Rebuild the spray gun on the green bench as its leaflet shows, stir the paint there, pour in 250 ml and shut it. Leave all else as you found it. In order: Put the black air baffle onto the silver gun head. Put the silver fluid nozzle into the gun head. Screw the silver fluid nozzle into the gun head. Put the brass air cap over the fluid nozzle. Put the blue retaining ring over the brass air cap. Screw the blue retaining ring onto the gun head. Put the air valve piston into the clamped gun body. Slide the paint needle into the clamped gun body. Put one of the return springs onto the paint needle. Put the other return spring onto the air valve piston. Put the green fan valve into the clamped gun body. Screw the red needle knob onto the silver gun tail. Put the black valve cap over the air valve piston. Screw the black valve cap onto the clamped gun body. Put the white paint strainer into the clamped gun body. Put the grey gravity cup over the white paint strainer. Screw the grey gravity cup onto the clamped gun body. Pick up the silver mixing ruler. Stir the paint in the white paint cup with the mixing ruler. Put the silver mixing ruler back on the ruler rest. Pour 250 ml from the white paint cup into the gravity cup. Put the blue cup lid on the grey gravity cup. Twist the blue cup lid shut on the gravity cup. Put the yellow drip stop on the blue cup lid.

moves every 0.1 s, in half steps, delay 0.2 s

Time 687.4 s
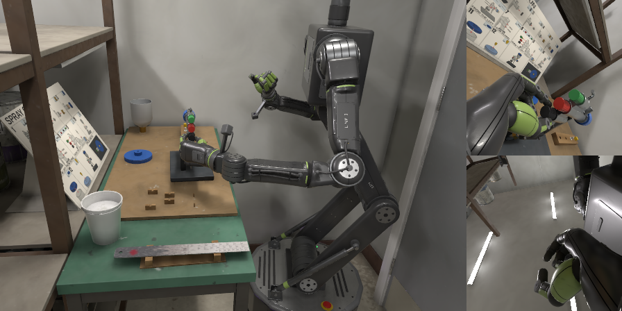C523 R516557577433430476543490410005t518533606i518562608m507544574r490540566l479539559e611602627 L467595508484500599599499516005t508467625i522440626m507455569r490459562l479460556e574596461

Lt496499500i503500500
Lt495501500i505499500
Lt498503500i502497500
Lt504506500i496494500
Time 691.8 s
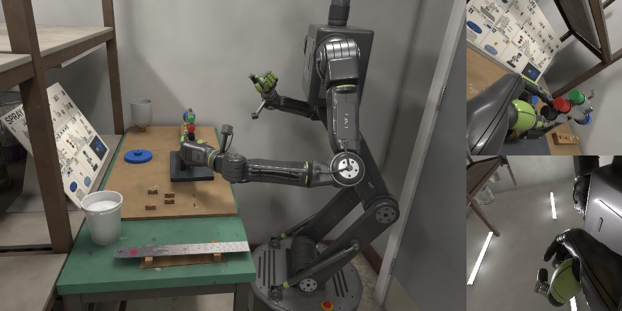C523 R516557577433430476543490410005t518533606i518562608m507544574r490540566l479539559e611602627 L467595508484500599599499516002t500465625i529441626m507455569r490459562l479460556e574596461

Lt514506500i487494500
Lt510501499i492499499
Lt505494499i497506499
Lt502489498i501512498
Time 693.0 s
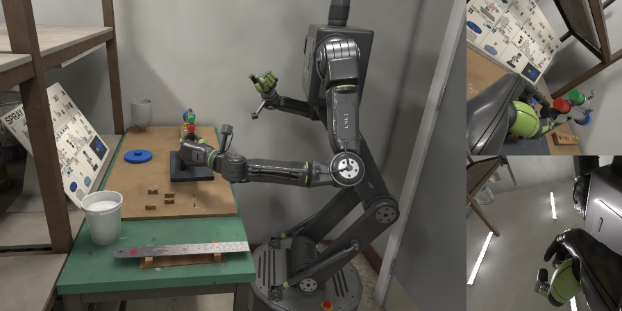C523 R516557577433430476543490410005t518533606i518562608m507544574r490540566l479539559e611602627 L467595508484500599599499516007t512468625i518438626m507455569r490459562l479460556e574596461

Lt500486498
Lt501487498i500513496
Lt496499499i504502499
Lt495501499i505499499
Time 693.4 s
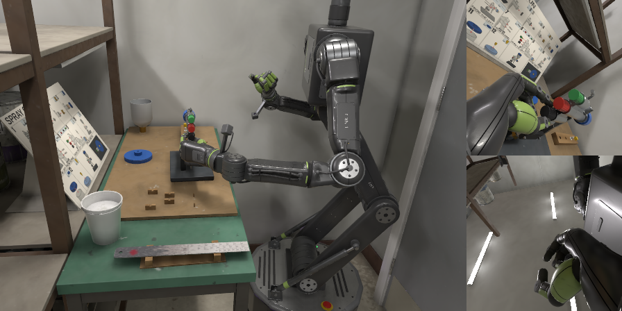C523 R516557577433430476543490410005t518533606i518562608m507544574r490540566l479539559e611602627 L467595508484500599599499516003t506466625i524441627m507455569r490459562l479460556e574596461

Lt497503500i503497500
Lt502506500i497495500
Lt509508500i491493500
Lt514507500i487494500
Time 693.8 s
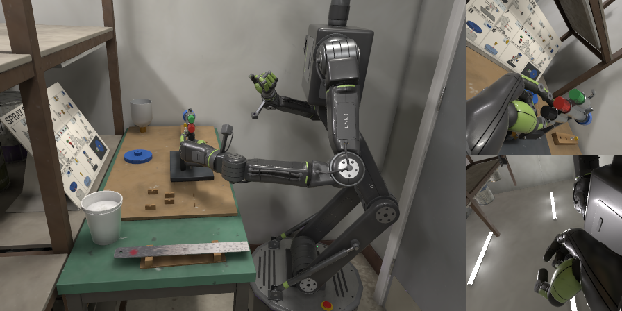C523 R516557577433430476543490410005t518533606i518562608m507544574r490540566l479539559e611602627 L467595508484500599599499516002t500465624i530441626m507455569r490459562l479460556e574596461

Lt512503500i489497500
Lt507497500i495503500
Lt502491499i499510499
Lt501488498i502513498
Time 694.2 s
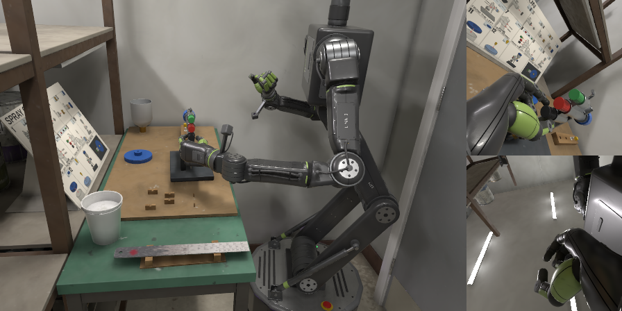C523 R516557577433430476543490410005t518533606i518562608m507544574r490540566l479539559e611602627 L467595508484500599599499516013t514473625i517434626m507455569r490459562l479460556e574597461

Lt498489497i502512497
hold
Lt497489497
Lt497489498i503511497
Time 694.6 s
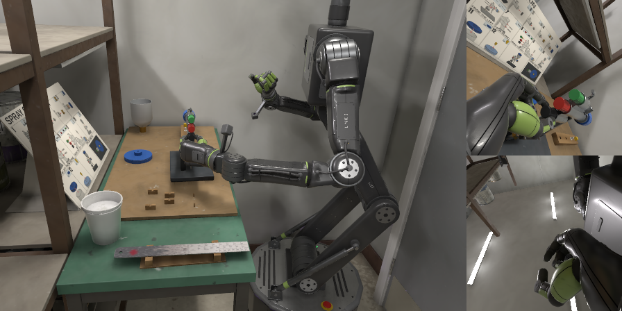C523 R516557577433430476543490410005t518533606i518562608m507544574r490540566l479539559e611602627 L467595508484500599599499516007t516469625i516438626m507455569r490459562l479460556e574597461

Lt496488498i504512497
Lt497487498i505512497
Lt497486497i503513496
Li502513496
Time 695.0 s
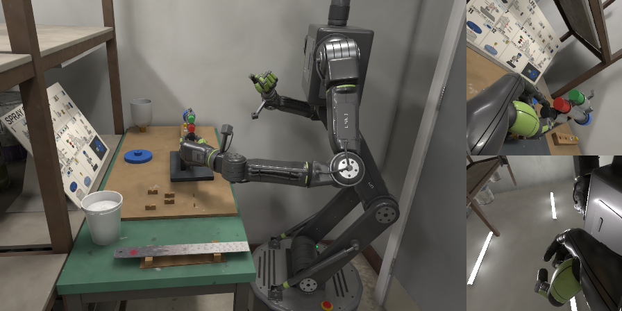C523 R516557577433430476543490410005t518533606i518562608m507544574r490540566l479539559e611602627 L467595508484500599599499516007t512468625i519438626m507455569r490459562l479460556e574596461

Lt500487498i500513496
Lt496498500i503503500
Lt494500500i504500500
Lt494501499i504499499
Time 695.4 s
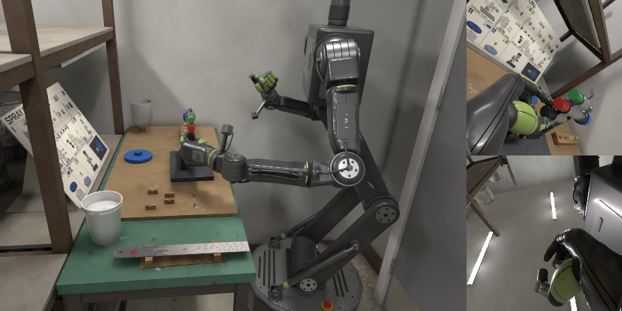C523 R516557577433430476543490410005t518533606i518562608m507544574r490540566l479539559e611602627 L467595508484500599599499516002t506465625i525441626m507455569r490459562l479460556e574596461

Lt499504499i500496499
Lt507507500i494493500
Lt513507500i488493500
Lt514505500i488495500
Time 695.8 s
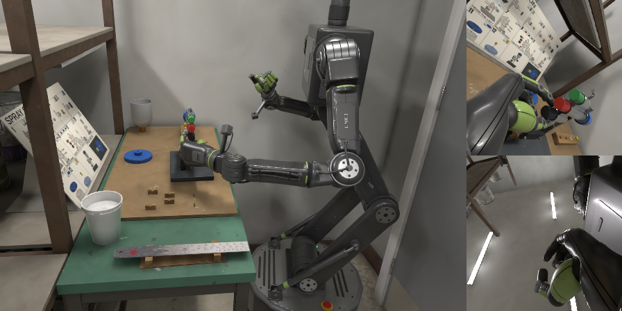C523 R516557577433430476543490410005t518533606i518562608m507544574r490540566l479539559e611602627 L467595508484500599599499516003t500466625i529441626m507455569r490459562l479460556e574596461

Lt509500500i492501500
Lt504493499i498507499
Lt501488498i501513498
Lt498489498i502512498
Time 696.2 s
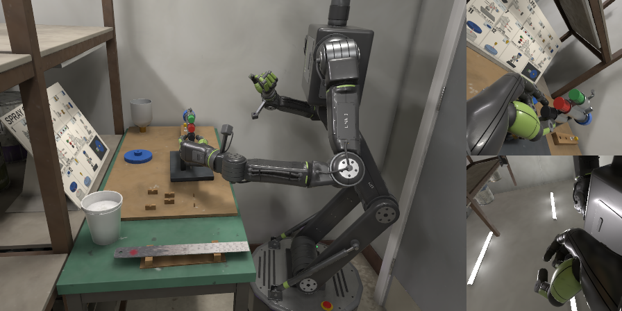C523 R516557577433430476543490410005t518533606i518562608m507544574r490540566l479539559e611602627 L467595508484500599599499516013t514473625i517433626m507455569r490459562l479460556e574597461

Lt498490498
Lt498490498i502511497
Lt497489497i503511496
Lt496488497i504512496
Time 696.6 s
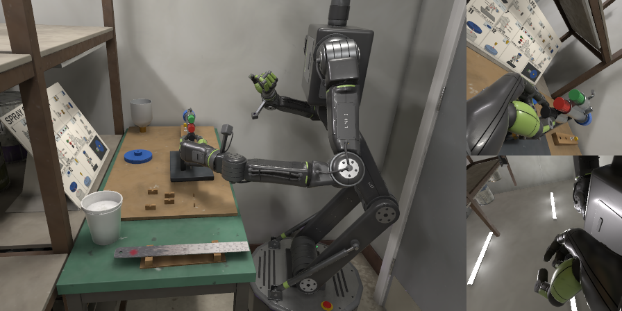C523 R516557577433430476543490410005t518533606i518562608m507544574r490540566l479539559e611602627 L467595508484500599599499516007t515469625i516438626m507455569r490459562l479460556e574597461

Lt495487497i504512496
Lt496486498i504513497
Lt496486498
Lt497486498i501513497
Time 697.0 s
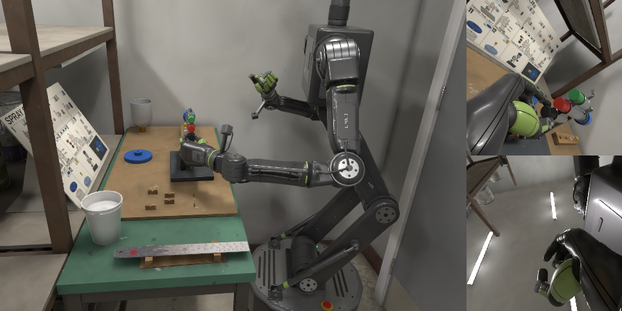C523 R516557577433430476543490410005t518533606i518562608m507544574r490540566l479539559e611602627 L467595508484500599599499516006t512468625i520438626m507455569r490459562l479460556e574596461

L498502504t500489498i500510497
Lt497492498i500507498
Lt493497498i503501499
Lt490499499i504498500
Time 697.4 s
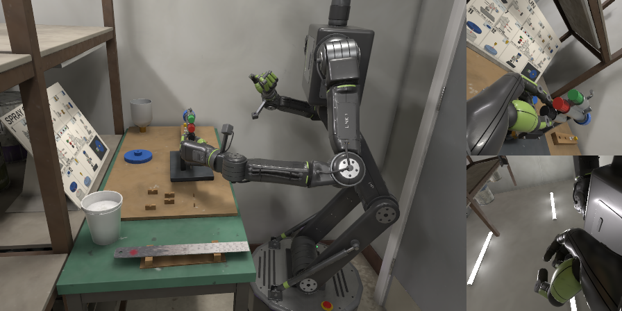C523 R516556577433430476543490410005t518533606i518562608m507544574r490540566l479539559e611602627 L467595508484500599599499516003t509467626i526443626m507455569r490459562l479460556e574596461

Lt495502499i501496500
Lt503506500i495493500
Lt511507500i490493500
Lt513506500i488495500
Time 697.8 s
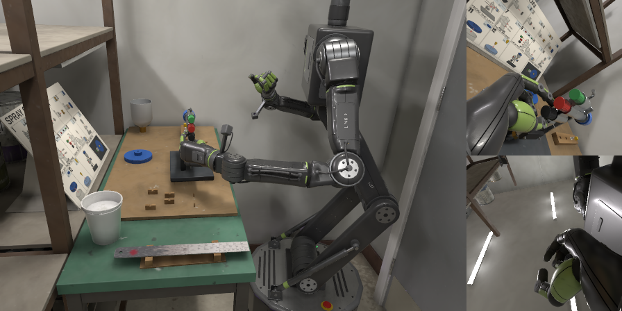C523 R516557577433430476543490410005t518533606i518562608m507544574r490540566l479539559e611602627 L467595509484500599599499516004t500466625i529440626m507455569r490459562l479460556e574597461

Lt499499500i501501500
Lt502501500i498499500m499501503r500500502l500500501
Lt504501499i497499499m499501505r500502503l500500502
Lr500501503
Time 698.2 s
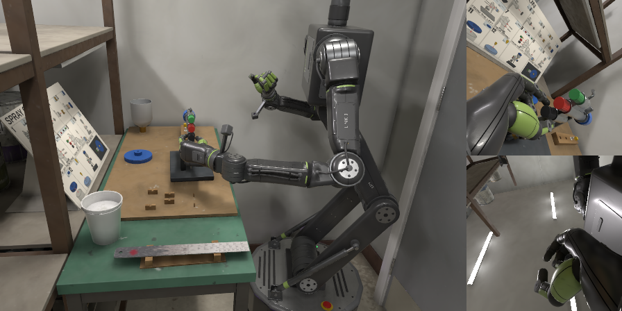C523 R516557577433430476543490410005t518533606i518562608m507544574r490540566l479539559e611602627 L467595509484500599599499516011t509471625i521435626m507455569r490459562l479460556e574597461

Lt503499500i496500500r500500502l500501502
Lt501495500i498503500l500501502
Li499504500r500500501
Lt500494500i500506500
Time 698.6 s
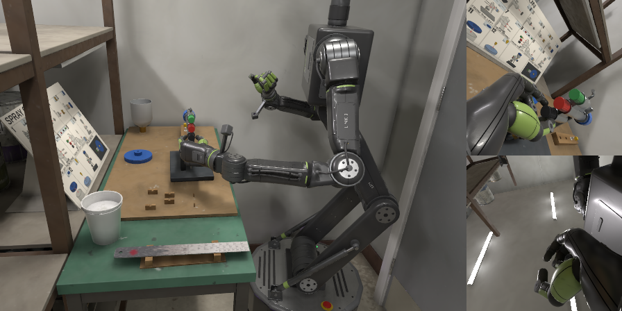C523 R516557577433430476543490410005t518533606i518562608m507544574r490540566l479539559e611602627 L467595509484500599599499516012t514472625i515433626m506456574r490460566l479460559e574597461

Lt500500499i500505500
Lt501491497i501509497r500500499l500500499
Lt503476491i504522491m500500497r500500497l500500497
Lt505463483i507533482l501500497
Lt505462481i507534481m500500497r500500497
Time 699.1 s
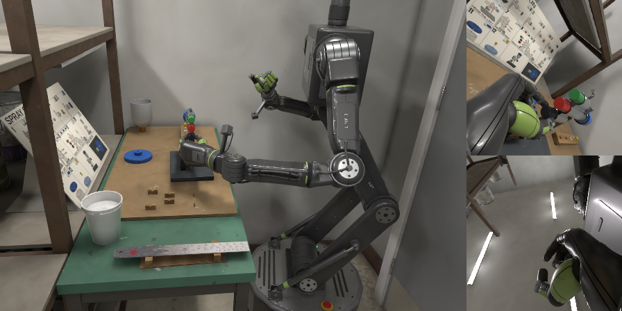C523 R516557577433430476543490410005t518533606i518562608m507544574r490540566l479539559e611602627 L467595508484500599599499516008t515470624i515437626m506456574r490460566l478461560e574597461

Li507534482m500500497r500500497l501499498
Lm500500497r500500497l501499498
Lt505463482m500500497r500500497l500500498
Lm500500497r500500497l500500498
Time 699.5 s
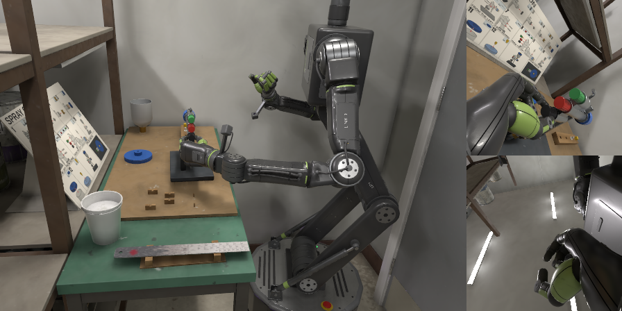C523 R516557577433430476543490410005t518533606i518562608m507544574r490540566l479539559e611602627 L467595509484500599599499516005t515467624i515439625m506456570r490460562l479461556e574597461

L500496500500500504500
L500496500498500513500m500500497r500499498l500499498
L502496501496500518500
L502496501497500519500m500500497r499499498l500499498
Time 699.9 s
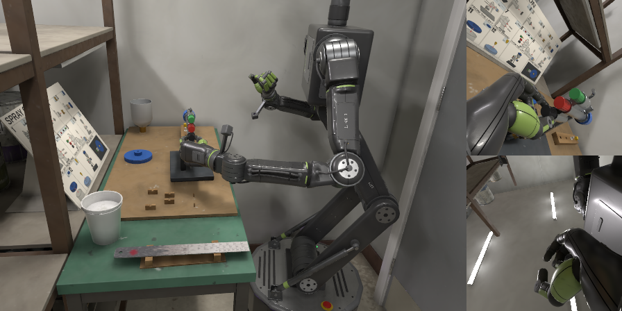C523 R516557577433430476543490410005t518533606i518562608m507544574r490540566l479539559e611602627 L467595509484500599599500516005t515467624i515439625m506456567r491460559l479460553e574597462

L501496503498500517500
L502496501499500511500
L502496501498500508500i507535481m500499499r500498499l500499499
L501496503499500506500
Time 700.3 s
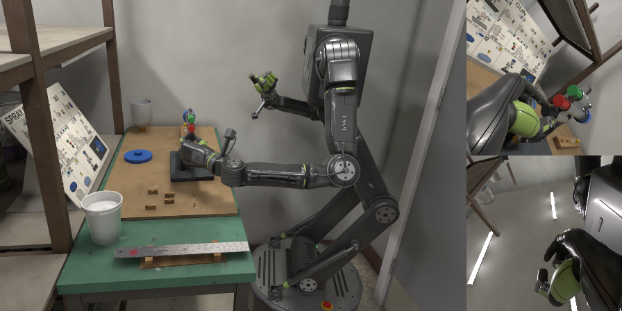C523 R516557577433430476543490410005t518533606i518562608m507544574r490540566l479539559e611602627 L467595509484500599598513516005t515467624i515439625m506456564r490459557l478459551e573600468

L502496501499500506500
L502496501499500506500
L501496503498500508500
L502498501501500498500
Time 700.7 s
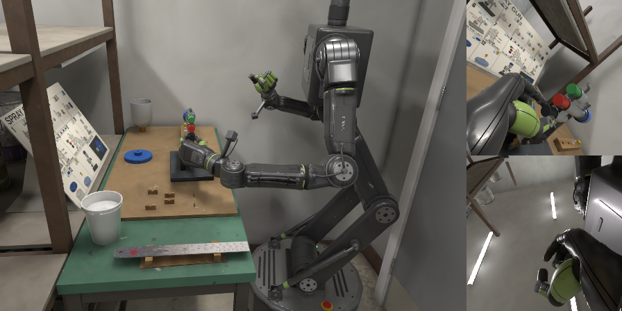C523 R516557577433430476543490410005t518533606i518562608m507544574r490540566l479539559e611602627 L467595509484500599597517516005t516467624i515438625m506455563r490457556l478458551e573601469

hold
hold
hold
hold
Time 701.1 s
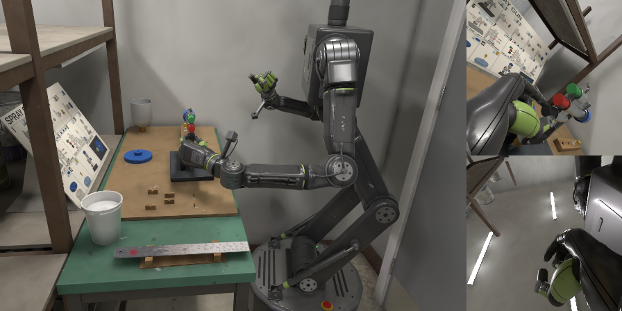C523 R516557577433430476543490410005t518533606i518562608m507544574r490540566l479539559e611602627 L467595509484500599597518516005t516467624i515438625m506455563r490457556l478458551e573601470

L502498501499500506500
L502498501496500512500
L501496503497500514500
L501496503497500514500
L502496501497500514500
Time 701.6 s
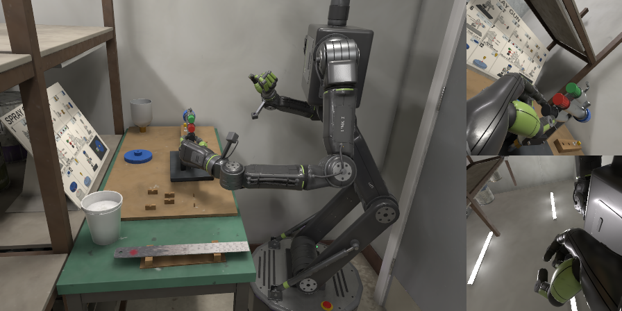C523 R516557577433430476543490410005t518533606i518562608m507544574r490540566l479539559e611602627 L467596509484500599597520516005t517467624i515438625m506455563r490457556l478458551e572602471

L504496502497500514500
L503496504499500511500t501464482
L502498501500500496500
hold
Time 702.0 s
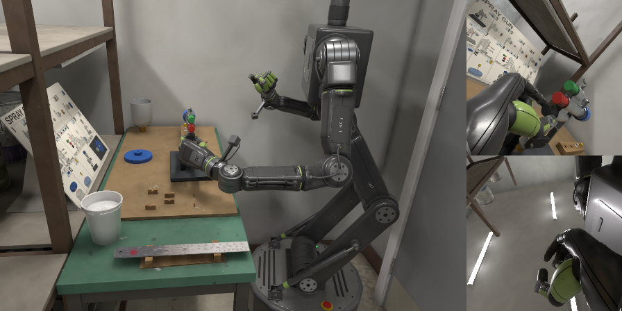C523 R515557577433430476543490410005t518533606i518562608m507544574r490540566l479539559e611602627 L467596508484500599594531515005t518467624i515438625m506455563r490457556l478458551e571603474

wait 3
Lt499477491i504523490
Lt500496499i501504499
Lt500502500i500498500
Lt500504500i500497500
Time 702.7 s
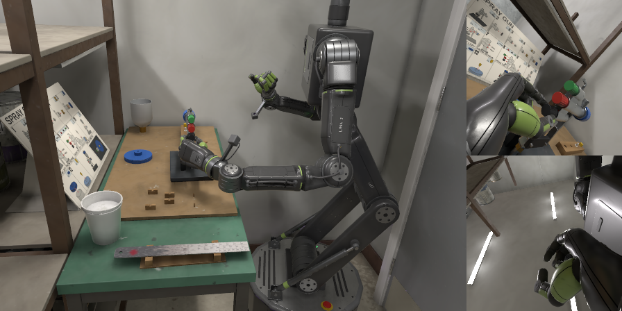C523 R516557577433430476543490410005t518533606i518562608m507544574r490540566l479539559e611602627 L467596509484501599594529515005t517467624i515438625m506455563r490457556l478458551e571603474

Lt500506500i500496500m500500502r500501501l500501501
L499498502t498506500i500496500r500503503l501503503
Lt498503500i500498500m500501507r500502506l500501504
Li500501500m500500506r500501504l501502504
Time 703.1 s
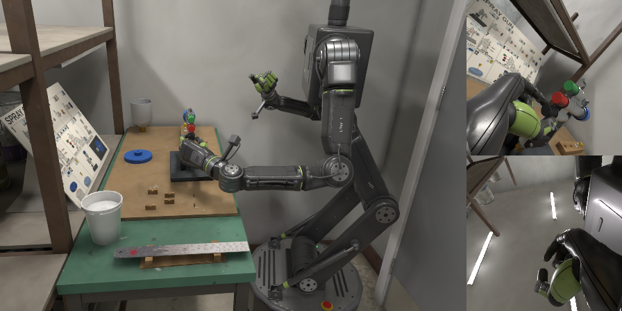C523 R516557577433430476543490410005t518533606i518562608m507544574r490540566l479539559e611602627 L467596508484501599594529515011t517471624i515434625m506455563r490458556l478458551e571603474

L501498494m500501504r500500503l501501505
L506498474m500500502r500500502
L519498462499500502500m500500502r500500502l500500503
L543498468496504503500m500500502r500500502
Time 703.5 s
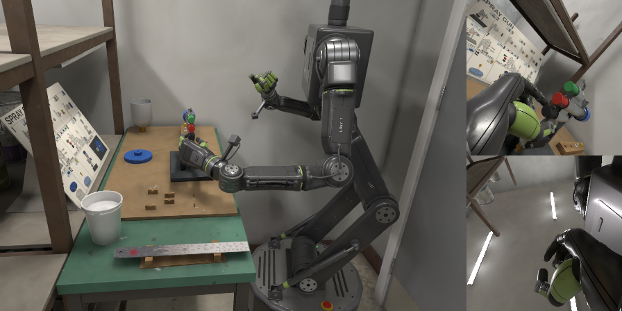C523 R516557577433430476543490410005t518533606i518562608m507544574r490540566l479539559e611602627 L467595507484501599594529515015t516474624i515433626m507456570r490460562l479461557e571603474

L569496492496506503500m500500502r500500502
L589496533496508504500m500500502r500500502l500500501
L596496568494508504500m500500502r500500502e588492517
L593492586491508505500
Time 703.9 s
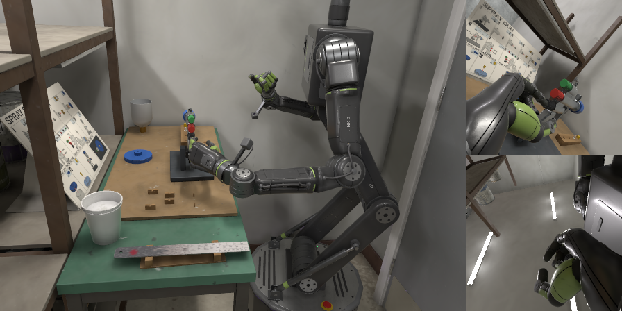C523 R516557577433430476543490410005t518533606i518562608m507544574r490540566l479539559e611602627 L478595503486502599594531512014t516474624i515433626m507456572r490460564l478461559e578602471

L586488596493510505500
L577484601493512505500
L570476602493512505500
L565468599493510505500
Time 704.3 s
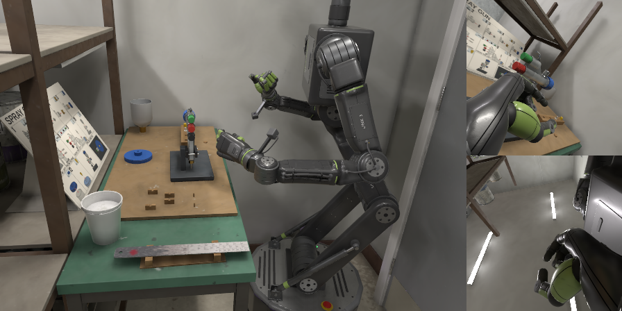C523 R516557577433430476543490410005t518533606i518562608m507544574r490540566l479539559e611602627 L498594522493507599594535504014t516474624i515433625m507456573r490460566l478461560e596600476

L558464591494510504500e535484502
L546464574494508504500e522486491
L534468557494508504500e511492492
L523472540495506502500
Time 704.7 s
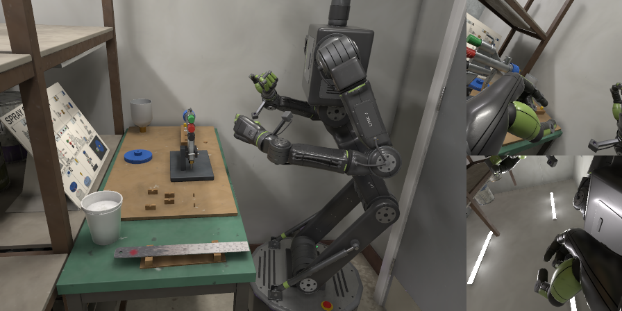C523 R516557578433430476543490410005t518533606i518562608m507544574r490540566l479539559e611602627 L512587542500512599592538496014t516474624i515433625m507456573r490460566l478461560e607597480

L514480525497504501500
L505490512
L501496503500502500500
hold
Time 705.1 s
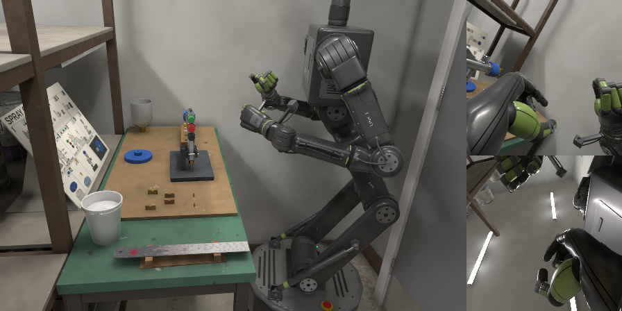C523 R516556578433430476543490410005t518533606i518562608m507544574r490540566l479539559e611602627 L517582550503515599591540491014t516474624i515433625m507456573r490460566l478461560e608595478

hold
L497500501
hold
L496502500
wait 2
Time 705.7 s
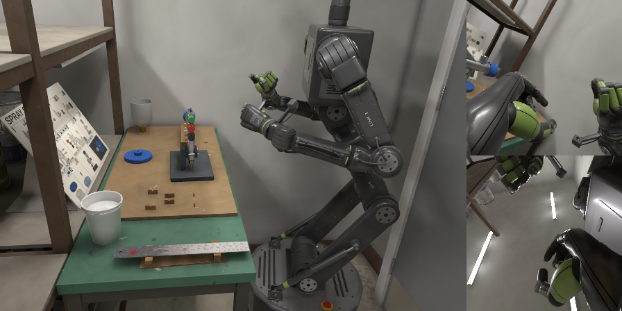C523 R516557577433430476543490410005t518533606i518562608m507544574r490540566l479539559e611602627 L517582550503515599591540491014t516474624i515433625m507456573r490460566l478461560e608595478

hold
B501502502
B505511512
B511525526
B516538540
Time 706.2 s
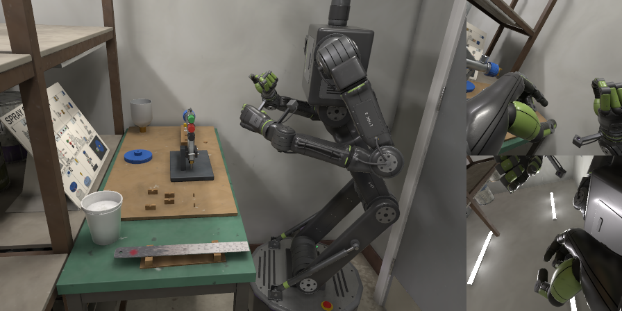C523 R516556577433430476543490410005t518533606i518562608m507544574r490540566l479539559e610602627 L517582549503515599591540491014t516474624i515433625m507456573r490460566l478461560e608595478

B520548549
L495502491500500500500 B522553554
B522553554
B519547549
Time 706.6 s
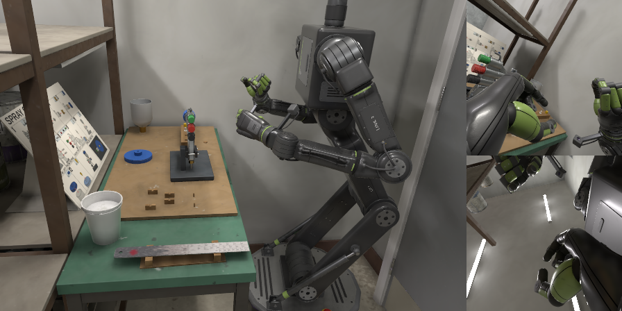C523 R507557556436430469552490415005t517533606i518562608m507544574r490540566l479539559e595603615 L511582528493515599592540501014t516474624i515433625m507456573r490460566l478461560e609596466

L504496506 B515537538
B509523524
B504509510
hold
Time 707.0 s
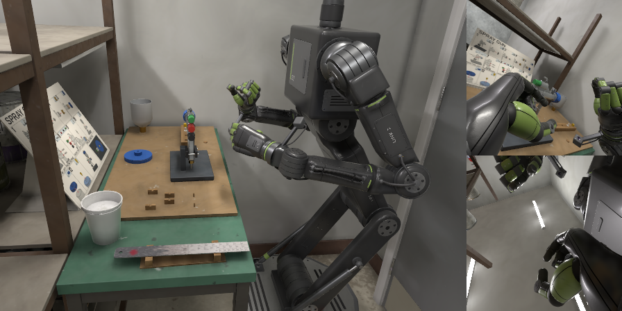C523 R498557523441430459564491424005t518533606i518562608m507544574r490540566l479539559e578602596 L506582496479515597591540514014t516474624i515433625m507456573r490460566l478461560e612595451

hold
hold
hold
hold
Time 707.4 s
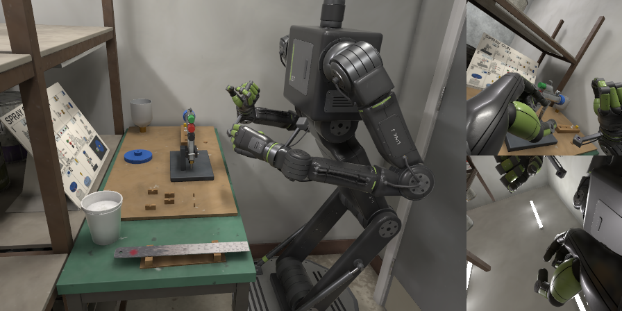C523 R498557522442430459565490425005t517533606i518562608m507544574r490540566l479539559e576602594 L506582495477516596590540515014t516474624i515433625m507456573r490460566l478461560e613595449

hold
hold
hold
R492506516507494504500t500497500i500502499
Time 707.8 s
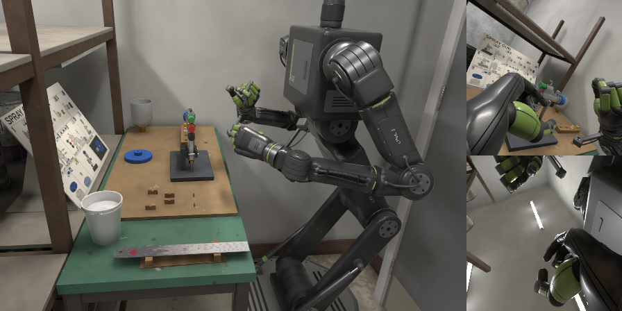C523 R498557521442430459565490425005t518533606i518562608m507544574r490540566l479539559e576602594 L506582494477515596590540516014t516474624i515433625m507456573r490460566l478461560e613595449

R484514532515486505500
R469526554523480507500
R456534572529476510500
R440538584536470513500
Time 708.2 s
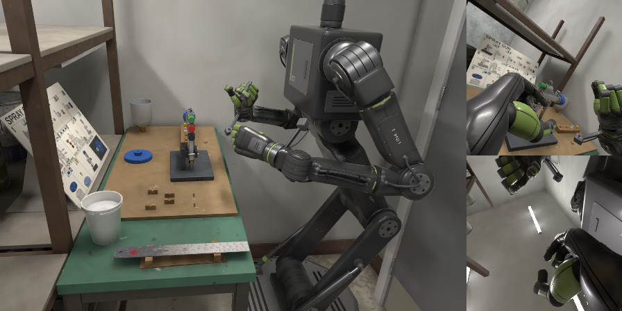C523 R497558524446431452569496428007t517531606i518563607m507544574r490540566l479539559e572602599 L506582494477515596590540515014t516474624i515433625m507456573r490460566l478461560e613595449

R427538589544466515500
R419530583548464515500
R418522571549464513500
R421516557551464514500
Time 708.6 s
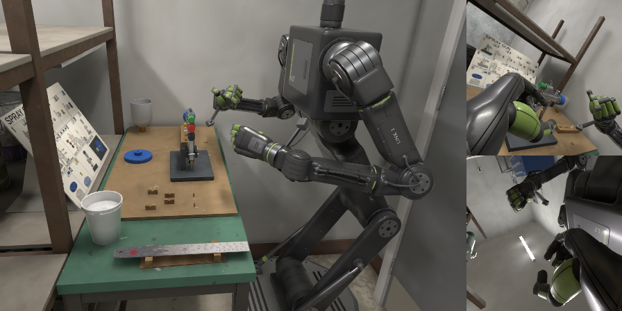C523 R486566540465443426582520446009t517530606i518564607m507544574r490540566l479539559e551595618 L506582494477515596590540515014t516474624i515433625m507456573r490460566l478461560e613595449

R424510545551466514500
R427506535552468512500e376430494
R433504527552470512500e385418492
R447500521546474511500e409422491
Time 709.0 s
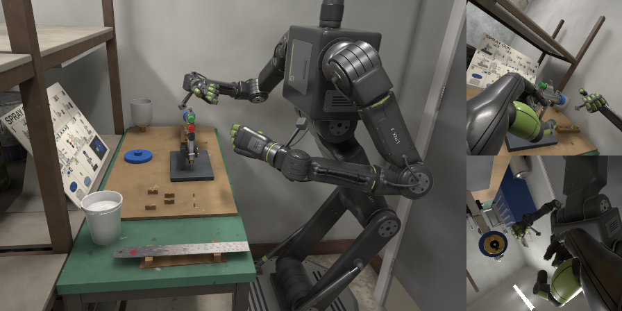C523 R470571553493472404588543481009t517530606i518564607m507544574r490540566l479539559e522581625 L506582494477516596590540515014t516474624i515433625m507456573r490460566l478461560e613595449

R458500517540480509500e430432488
R465498512536482509500e440426490
R468498511536482509500e445410495
R469500514538484510500e449398495
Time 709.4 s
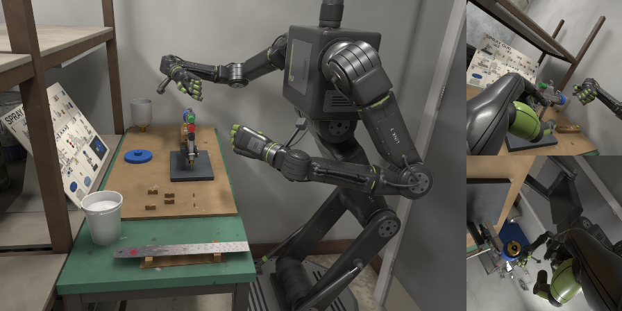C523 R458573558513505401585550514009t517530606i518564607m507544574r490540566l479539559e501565623 L506582494477515596590540515014t516474624i515433625m507456573r490460566l478461560e613595449

R469502514539484511500e453398486
R469504518544484511500e457400474
R471508523549482513500e458408464
R472512531555482516500e468418462
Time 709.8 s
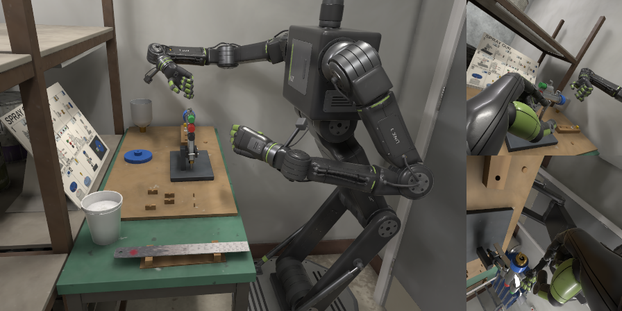C523 R451575562524532409578549538009t517530606i518564607m507544574r490540566l479539559e490545621 L506582494477515596590540515014t516474624i515433625m507456573r490460566l478461560e613595449

R475518537558484518500e475428461
R482524545560486519500e486436471
R491534554559488520500e495454484
R500544563558492522500e503472499
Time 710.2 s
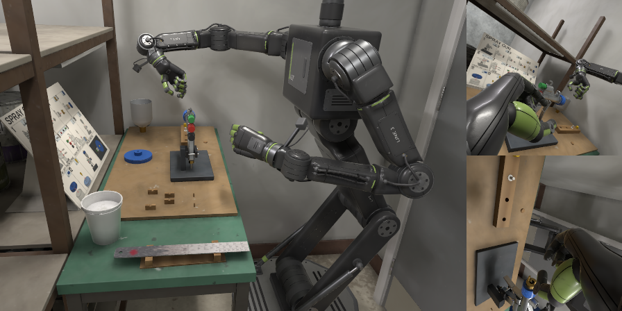C523 R445579569529566431567537564009t517530606i518564607m507544574r490540566l479539559e483527613 L506582494477515596590540515014t516474624i515433625m507456573r490460566l478461560e613595449

R509558572557496524500
R517568578554498527500
R524572577548500526500
R530568566537502520500
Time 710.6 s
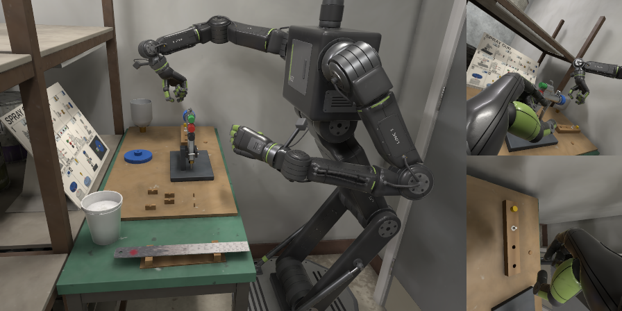C523 R443588582522590463559518579009t517530606i518564607m507544574r490540566l479539559e483521612 L506582494477515596590540515014t516474624i515433625m507456573r490460566l478461560e613595449

R526558551525502517500
R523546536516500512500
R520534523510500507500
R512520512505502503500
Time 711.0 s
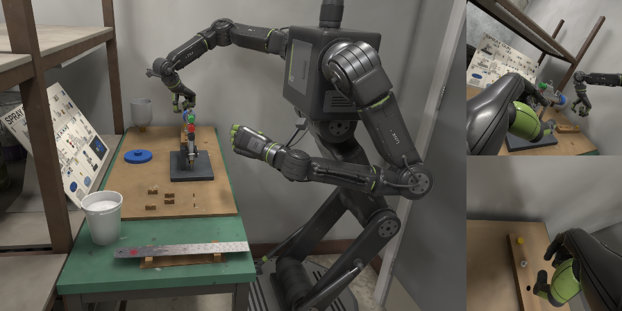C523 R448605600504600495558502582009t517530606i518564607m507544574r490540566l479539559e487524618 L506582494477515596590540515014t516474624i515433625m507456573r490460566l478461560e613595449

hold
R503500499
hold
hold
